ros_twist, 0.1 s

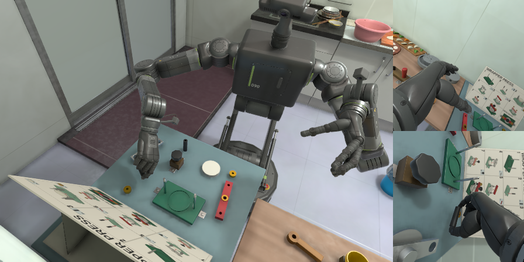R 591 -337 831, 34 -41 -85, 71 71 -6, 36, tips 15 11 125, 15 82 126, 6 43 72, -10 41 65, -22 39 59. L 534 157 1095, 55 -73 -40, -82 -57 -9, 96, tips 15 12 123, 21 -106 124, 4 -106 125, -13 -107 122, -28 -104 102. Camera 998 -26 1515, -68 -20 -71, -34 94 6

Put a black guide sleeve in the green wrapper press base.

right_twist: {linear: {x: -0.005, y: 0.022, z: 0.011}, angular: {x: -0.05, y: -0.12, z: -0.76}}
right_gripper: {position: 0.035}
right_thumb: {thumb_x: 0.000, thumb_y: 0.000, thumb_z: 0.000}
right_index: {index_x: 0.000, index_y: 0.000, index_z: 0.000}
right_middle: {middle_x: 0.000, middle_y: 0.000, middle_z: 0.000}
right_ring: {ring_x: 0.000, ring_y: 0.000, ring_z: 0.000}
right_little: {little_x: 0.000, little_y: 0.000, little_z: 0.000}
left_twist: {linear: {x: 0.000, y: 0.000, z: 0.000}, angular: {x: 0.00, y: 0.00, z: 0.00}}
left_gripper: {position: 0.096}
left_thumb: {thumb_x: 0.000, thumb_y: 0.000, thumb_z: 0.000}
left_index: {index_x: 0.000, index_y: 0.000, index_z: 0.000}
left_middle: {middle_x: 0.000, middle_y: 0.000, middle_z: 0.000}
left_ring: {ring_x: 0.000, ring_y: 0.000, ring_z: 0.000}
left_little: {little_x: 0.000, little_y: 0.000, little_z: 0.000}
